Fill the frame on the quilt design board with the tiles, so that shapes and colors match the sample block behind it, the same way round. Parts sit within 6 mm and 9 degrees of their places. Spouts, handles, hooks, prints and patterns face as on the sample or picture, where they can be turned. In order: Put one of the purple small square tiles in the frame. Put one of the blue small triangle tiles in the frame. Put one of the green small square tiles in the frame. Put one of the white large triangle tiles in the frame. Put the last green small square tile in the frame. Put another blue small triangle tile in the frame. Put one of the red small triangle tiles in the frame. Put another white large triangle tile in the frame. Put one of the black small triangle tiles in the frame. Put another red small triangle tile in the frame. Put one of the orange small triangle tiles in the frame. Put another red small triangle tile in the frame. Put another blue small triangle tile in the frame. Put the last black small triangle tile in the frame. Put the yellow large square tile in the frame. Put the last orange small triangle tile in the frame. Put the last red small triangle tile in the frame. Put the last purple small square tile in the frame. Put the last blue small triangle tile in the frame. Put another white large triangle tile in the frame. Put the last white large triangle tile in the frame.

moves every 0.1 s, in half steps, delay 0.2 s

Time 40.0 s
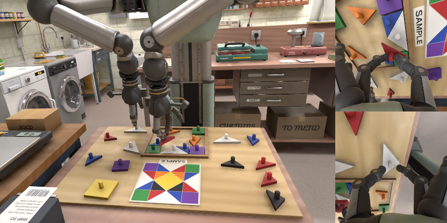C521 R461595478500599510496490599023t500479645i523602629m500519647r477599632e398487470 L493593436507599509455511411010t500515645i523405635m500488646r477405635e549480426

hold
hold
R502504502 L504510500500504500500
R504510502 L504520500500508500500
R502516502 L504526502
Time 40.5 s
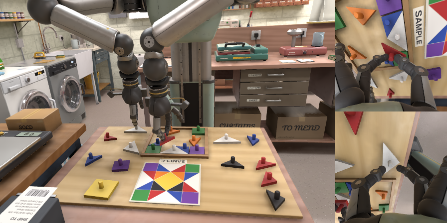C521 R461595478500599510496490599023t500479645i523602629m500519647r477599632e398487470 L493593436506599509455511411010t500515645i523405635m500488646r477405635e549480426

R502518502 L502526502
R502516502 L502522502
R502514502 L502516502
R502508502 L500512496
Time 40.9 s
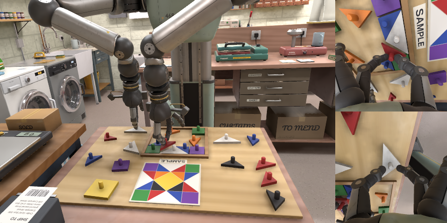C521 R461599478500599511496489599023t500479645i523602629m500519647r477599632e399490470 L493599436507599509452512413010t500515645i523405635m500488646r477405635e548484427

R502504502 L500508494
L500504496
hold
hold
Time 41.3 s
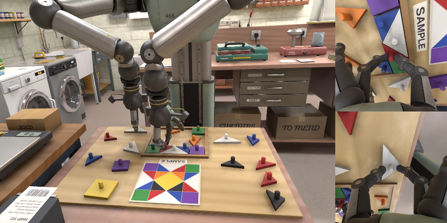C521 R461601478500599510496490599023t500479645i523602629m500519647r477599632e399491470 L493602435507599509452512413009t500515645i523405635m500488646r477405635e547485427

L502500502
Rt500502500m500497500r500503497 Lm500502499
Rt500506500m500494500 Lt500499500m500501500
R502498502500500502500 Lt500501500m500499500
Rt500506500m500494500
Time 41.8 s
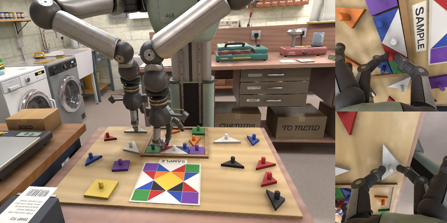C521 R461601478500599510496490599021t500480645i523602629m500518647r477599632e399491470 L493602435507599509452511413009t500515645i523405635m500488646r477405635e547486427

Rt500506500m500494500 Lt500502500m500499500
Rt500506500m500494500 Lt500502500m500499500
Rt500502499m500496498 Lt500505500m500497500
R502488502i500497503m500495497r500502498 L502496502t500507501i500497498m500495500r500497498
